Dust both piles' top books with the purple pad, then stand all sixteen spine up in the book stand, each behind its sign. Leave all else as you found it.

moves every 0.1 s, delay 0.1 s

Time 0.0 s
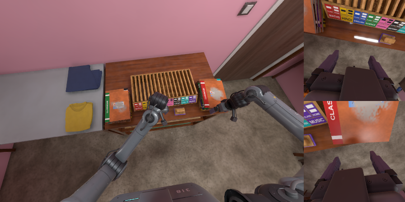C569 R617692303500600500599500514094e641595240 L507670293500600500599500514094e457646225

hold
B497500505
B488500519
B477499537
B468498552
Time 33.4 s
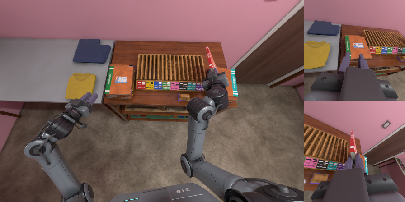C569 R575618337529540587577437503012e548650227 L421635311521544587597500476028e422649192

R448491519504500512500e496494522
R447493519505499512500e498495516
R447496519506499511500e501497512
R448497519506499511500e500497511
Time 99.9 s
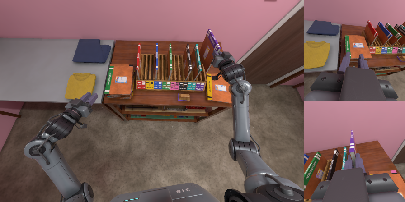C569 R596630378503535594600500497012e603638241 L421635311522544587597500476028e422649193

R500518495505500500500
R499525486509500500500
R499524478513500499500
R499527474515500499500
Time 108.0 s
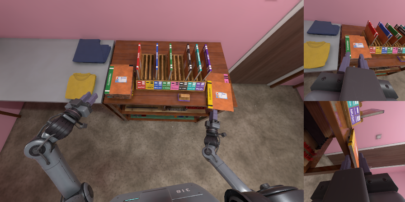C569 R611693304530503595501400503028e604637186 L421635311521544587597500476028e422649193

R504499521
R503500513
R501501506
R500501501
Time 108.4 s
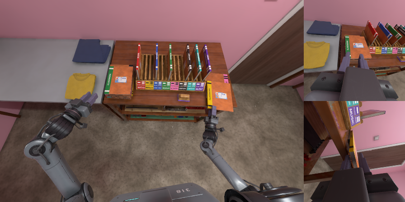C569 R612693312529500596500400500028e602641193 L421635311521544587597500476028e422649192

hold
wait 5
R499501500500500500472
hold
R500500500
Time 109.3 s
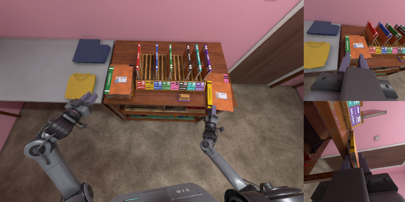C569 R612694313529500596500400500028e602641193 L421635311522544587597500476028e422649192

hold
hold
hold
R500495500
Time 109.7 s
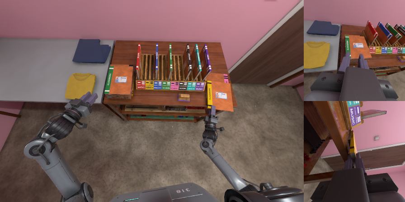C569 R612694313529500596500400500012e602641193 L421635311522544587597500476028e422649192

R500484501
R500469506501500503500
R500456514503499506500e521486497
R499448519504498509500e523485500
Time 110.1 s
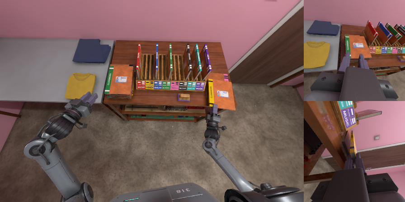C569 R611685314529503596505400502012e606638191 L421635311522544587597500476028e422649193

R498446521504498510500e521485502
R498447521503499510500
R498448521503498510500
R498448521504498510500
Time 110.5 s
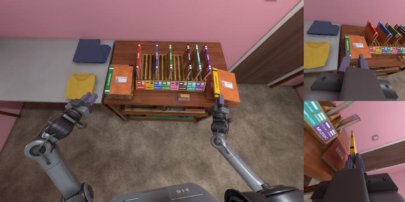C569 R610662323527506596522402500012e616631192 L421636311522544587597500476028e422649192

R497448521504498511500
R493449522503498512500
R488450523503499512500
R482453524503499512500
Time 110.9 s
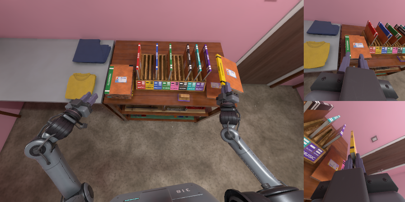C569 R609643331523509597538407499012e623626196 L421636311522544587597500476028e422649192

R476456524503499513500e498508527
R470459523503499513500e492513532
R465463523503499514500e483518536
R460469523502499514500
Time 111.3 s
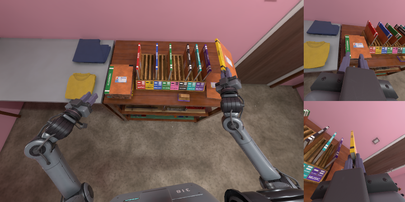C569 R596622343520513597559419498012e622629208 L421635311521544587597500476028e422649192

R457473523502499514500
R454478522502500513500
R452481520501500513500
R449484519501499513500
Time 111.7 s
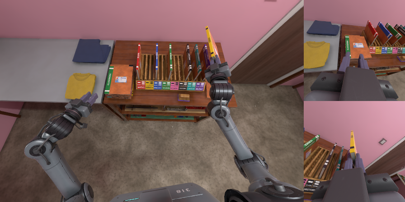C569 R577611352517517597575434498012e608639227 L421635311521544587597500476028e422649192

R449486519502499512500
R449489518502500512500
R448489517501500512500
R447490517501499512500
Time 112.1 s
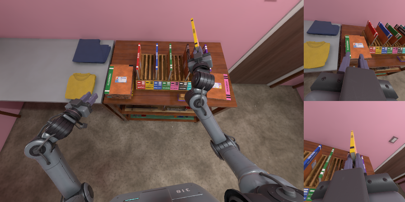C569 R554606361513520597587450499012e585643245 L421635311521544587597500476028e422649192

R448490517501499512500
R449490517500500512500
R448489517500500512500e455485524
R447490517501500512500e457483520
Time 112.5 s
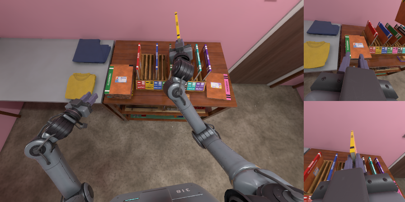C569 R531602368509524597595468499012e563640257 L421635311521544587597500476028e422649192

R448490517501500512500e458482515
R448494516500500512500e459481510
R449501516499500513500e461482506
R453514515499500512500e474487504
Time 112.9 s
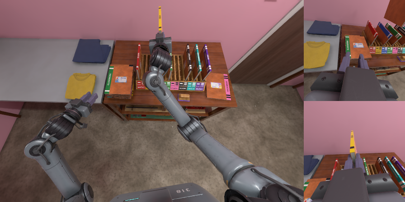C569 R508599376505527596599486499012e544632265 L421635311521544587597500476028e422649192

R461530512499500509500e487494501
R474543508498501506500e492502494
R487552503497501504500e496508488
R495551500
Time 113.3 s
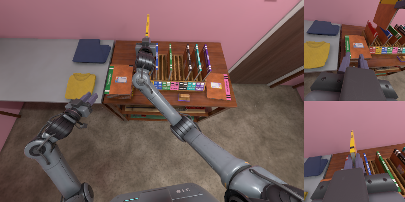C569 R492613380503531595600499498012e535628265 L421635311521544587597500476028e422649192

R500542499499500500500
R501528499499500500500
R501511500
hold
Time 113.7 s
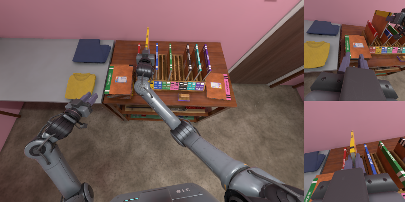C569 R492630380502534594600500498012e536632260 L421636311522544587597500476028e422649192

hold
hold
hold
R500499501501501500500
R500498501
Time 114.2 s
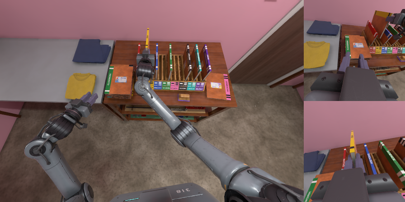C569 R492630380503534594600500497012e536632259 L421636311522544587597500476028e422649192

hold
hold
hold
R500508498503500500500
R500517495505500500500
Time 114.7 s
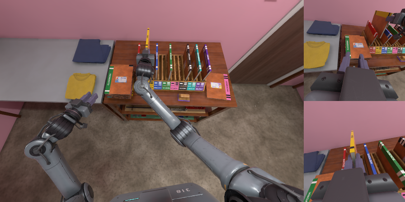C569 R492629380503534594600500497012e535632260 L421636311522544587597500476028e422649192

R500524486509500500500
R500524478513500499500
R500527475515500499500
R499526476515500500500
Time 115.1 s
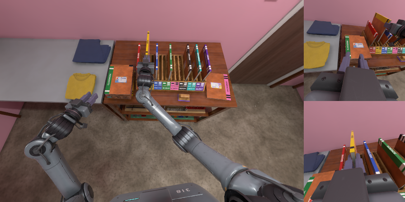C569 R492639374503522597600500497012e539638252 L421636311522544587597500476028e422649192

R499518476509500500500
R499510478503500500500
R499513490499500500500
R500521502498500500500
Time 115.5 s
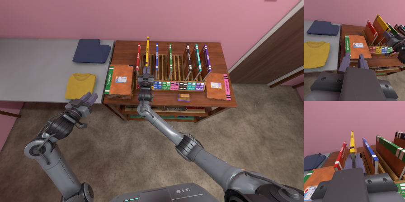C569 R492647364503508600600500497012e543644243 L421636311522544587597500476028e422649192

R500528508495500500500
R500527510496500500500
R500516508498500500500
hold
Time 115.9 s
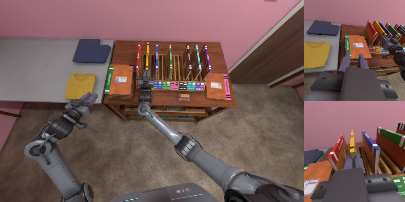C569 R491659366503514599600500497012e541643244 L421636311521544587597500476028e422649192

hold
hold
R500501499500500500516
hold
R500501498e503501502
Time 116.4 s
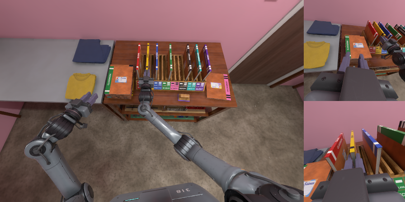C569 R491659367503514599600500497012e540642244 L421636311522544587597500476028e422649192

hold
R501499498
R500499497
R500500495
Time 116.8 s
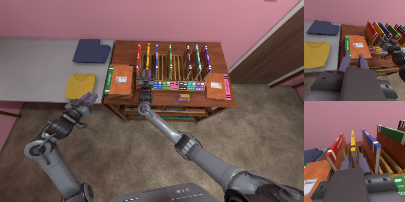C569 R492659366503514599600500497028e541643245 L421635311522544587597500476028e422649192

R500499493
R499498490
R500498485
R506497474499501502500
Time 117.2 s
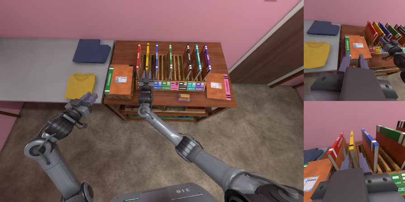C569 R491659363503514599600500497028e542644242 L421635311522544587597500476028e422649192

R514497467497502504500
R528500475494503507500
R540502488492504511500
R547503497491505513500
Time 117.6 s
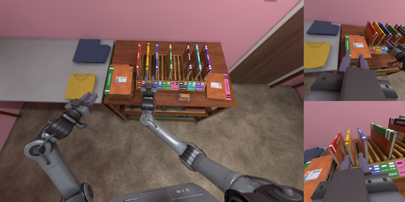C569 R498658351505519598600506494028e548648232 L421635310522544587597500476028e422649193

R550504499490505513500e527505488
R549504498490505514500e527504490
R550504499490505514500
R550505499491505514500
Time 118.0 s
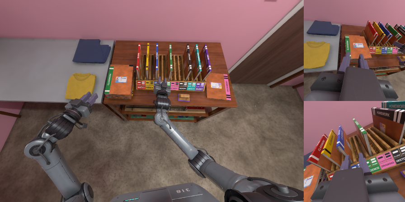C569 R519660350506535594596525485028e560651226 L421635311522544587597500476028e422649192

R551505499491505514500
R551506498492505514500
R551507498493506514500
R550508498495506515500
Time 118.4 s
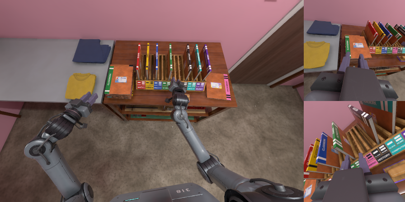C569 R539662350504547588588540474028e570652220 L421635311522544587597500476028e422649192

R550509498497506515500
R550510497498506515500
R550510497499506515500
R549511497500506514500
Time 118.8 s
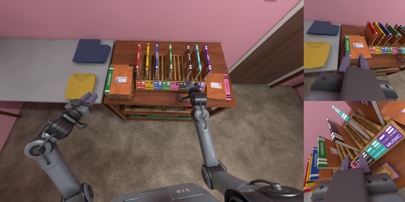C569 R564666349501554584572558462028e572652213 L421635311522544587597500476028e422649192

R549512496501506514500
R549513496503506514500
R549513496504507514500e511499501
R549514496505508514500e513499501
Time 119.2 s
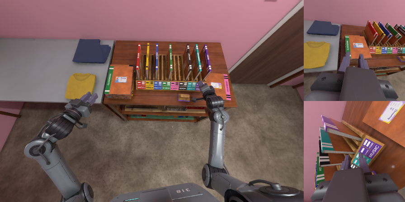C569 R586671347497552585554573457028e573652212 L421635311522544587597500476028e422649192

R549514496506508514500
R549514496506508514500
R549514497505508514500
R548514497505508514500
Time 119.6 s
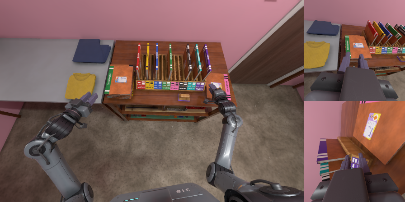C569 R606677345497545589534584459028e578651214 L421635311522544587597500476028e422649192

R546515496505507513500
R534518498503506512500
R519520500501505511500
R508517501501503508500
